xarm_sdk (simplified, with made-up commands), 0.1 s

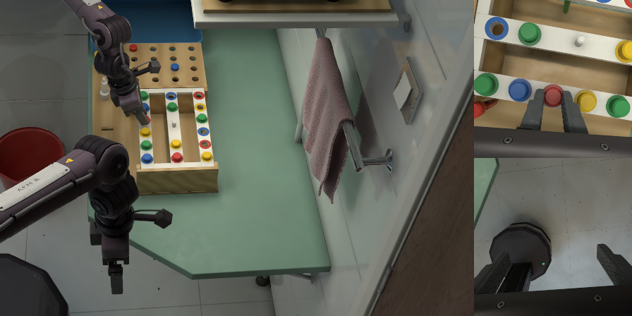R 418 -309 1063, 1 0 -100, 0 -100 0, 110. L 480 265 852, 35 4 -94, 11 -99 0, 21. Base. Camera 445 -1114 2317, 14 64 -76, 99 -10 9
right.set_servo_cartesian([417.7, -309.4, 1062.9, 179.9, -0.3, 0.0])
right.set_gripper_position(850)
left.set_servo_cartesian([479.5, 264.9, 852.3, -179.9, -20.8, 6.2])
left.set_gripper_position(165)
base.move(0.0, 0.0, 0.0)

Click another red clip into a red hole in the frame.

right.set_servo_cartesian([420.2, -308.7, 1062.4, 179.8, -0.3, 0.0])
left.set_servo_cartesian([480.5, 265.3, 854.3, -179.9, -19.9, 6.1])
left.set_gripper_position(3)
base.move(0.1, 0.0, 0.0)
